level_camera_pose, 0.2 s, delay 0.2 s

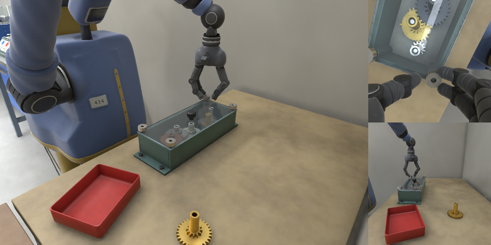R 90 357 872, -1 100 0, -91 0 41, 27, tips 0 -26 176, 15 23 177, -15 24 177. Base. Camera 1283, 0 48 88, 100 0 0
R523589468499600500409500541027t500500500i500500500m500500500 B500500500

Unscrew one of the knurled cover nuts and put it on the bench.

R522589468499600499468501595024i500499500m500495499
